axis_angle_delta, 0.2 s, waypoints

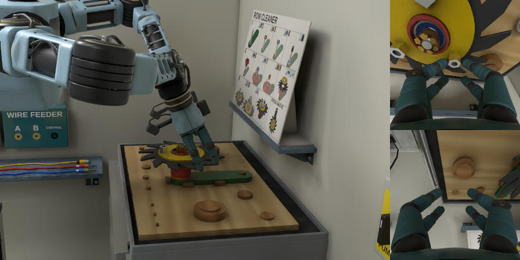R 449 -198 178, 42 0 -91, 0 100 0, 42, tips 19 -29 131, 19 29 131, -19 28 131, -19 -29 131. L 479 85 134, 37 9 -92, -23 97 0, 23, tips 18 19 131, 19 -20 131, -19 -20 131, -19 19 131. Base. Camera 217 -1198 563, 19 93 -30, 98 -19 4

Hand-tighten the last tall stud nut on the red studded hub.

right position: 0.0 -0.1 0.0; rotation: 0.91 0.08 0.40 0.1; gripper: 4.1; thumb: 0.0 0.1 0.0; index: 0.0 0.0 0.0; middle: 0.0 0.0 0.0; ring: 0.0 0.0 0.0
left position: -0.5 0.7 0.0; rotation: 0.00 -0.01 1.00 34.5; gripper: 2.3; index: 0.0 -0.1 0.0; ring: 0.0 0.0 0.0
base: 0.0 0.0 0.0
